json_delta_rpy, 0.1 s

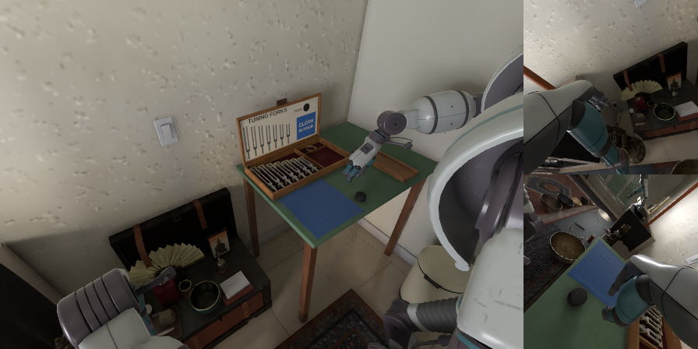R 440 -314 88, 20 -6 -98, 26 96 -1, 13, tips 22 35 153, 23 81 155, 8 55 93. L 562 543 162, 0 0 -100, -100 0 0, 119, tips 21 13 152, 30 -130 154, 6 -130 154. Base. Camera 146 517 748, 56 -56 -61, -73 -68 -5

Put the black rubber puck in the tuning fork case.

{"right": {"position": {"x": -12.2, "y": 1.7, "z": -2.1}, "rotation": {"roll": 0.0, "pitch": -0.9, "yaw": 0.2}}}
